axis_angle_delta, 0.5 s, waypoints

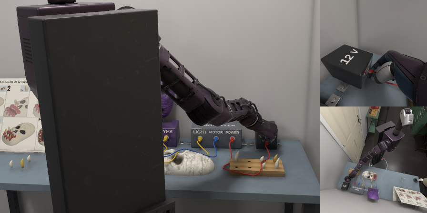R 78 -736 847, 36 -37 -86, -72 -69 0, 0, tips 12 31 104, 13 49 105, 6 37 53, -8 36 47, -19 35 43. Base. Camera -813 347 1390, 79 -55 -28, -58 -81 -5

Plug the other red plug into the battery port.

position: -0.7 0.7 -0.2; rotation: -0.63 -0.57 0.53 1.7; gripper: 0.6; thumb: 0.0 -0.5 0.0; index: 0.0 0.4 -0.1; middle: 0.0 0.0 0.0; ring: 0.0 0.0 0.0; little: 0.0 0.0 0.1
base: 0.0 0.0 0.1
